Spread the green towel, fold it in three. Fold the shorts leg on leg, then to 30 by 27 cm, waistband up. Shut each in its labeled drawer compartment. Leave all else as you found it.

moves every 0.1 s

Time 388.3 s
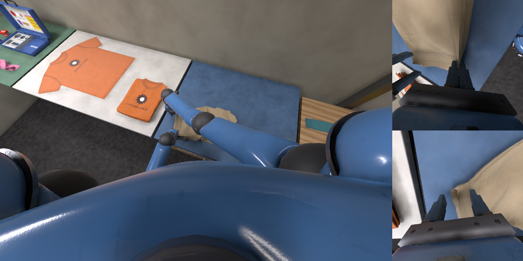C567 R464706368508600505599493490057e507618308 L464710332506588547472547416007e440648227 E494567

R500512500
R500510500
R500507500
R500503500
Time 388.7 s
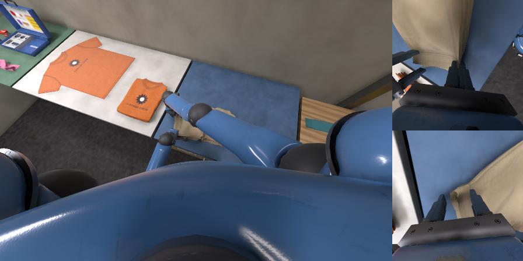C567 R464710368508600505599493490057e503609313 L464710332506588547472547416007e440648227 E494567

hold
hold
R500500500
hold
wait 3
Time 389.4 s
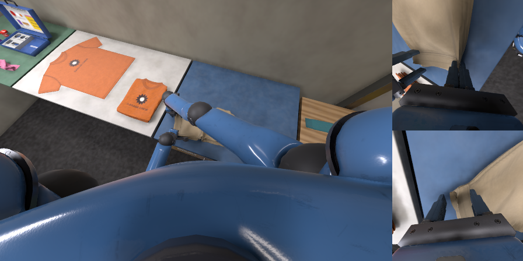C567 R464710368508600505599493490057e502608313 L464710332506588547472547416007e440648227 E494567

hold
R500500499
R501501499
hold
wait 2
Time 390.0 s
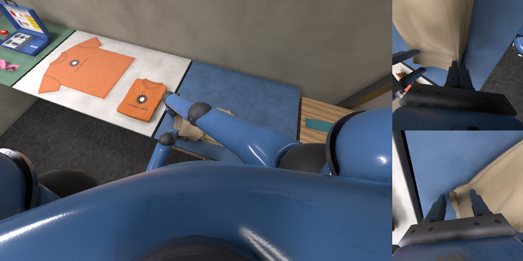C567 R464710368508600505599493490057e503608313 L464710332506588547472547416007e440648227 E494567

Re498495502
R500500500
Re497494503
R500501500e500502499
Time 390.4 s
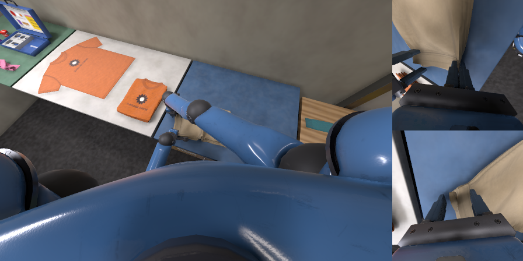C567 R464710368508600505599493490057e502606314 L464710332506588547472547416007e440648227 E494567

R499500501e505515493
Re507520491
hold
Re506515493
